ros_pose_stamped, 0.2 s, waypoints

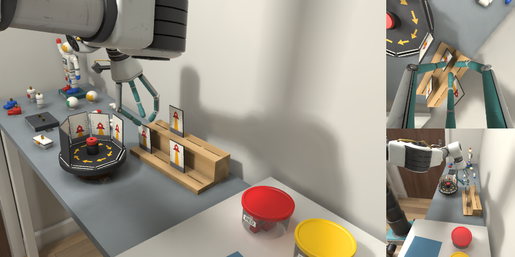R 643 116 122, 33 -1 -95, 95 -1 33, 25, tips 0 -19 200, 16 10 199, -16 10 200. Base. Camera 28 -644 583, 65 61 -45, 69 -72 4
pose: {position: {x: 0.6429, y: 0.1158, z: 0.1223}, orientation: {x: 0.701, y: 0.693, z: 0.115, w: 0.118}}
gripper: {position: 0.0254}
thumb: {thumb_x: 0.0000, thumb_y: -0.0193, thumb_z: 0.1998}
index: {index_x: 0.0164, index_y: 0.0098, index_z: 0.1992}
middle: {middle_x: -0.0163, middle_y: 0.0097, middle_z: 0.1995}
base: {forward: 0.0000, left: 0.0000, turn_left: 0.000}

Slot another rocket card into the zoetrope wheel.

pose: {position: {x: 0.6427, y: 0.1158, z: 0.1208}, orientation: {x: 0.701, y: 0.693, z: 0.115, w: 0.118}}
gripper: {position: 0.0251}
thumb: {thumb_x: 0.0000, thumb_y: -0.0192, thumb_z: 0.1998}
index: {index_x: 0.0158, index_y: 0.0098, index_z: 0.1992}
middle: {middle_x: -0.0161, middle_y: 0.0094, middle_z: 0.1995}
base: {forward: 0.0001, left: 0.0000, turn_left: 0.000}
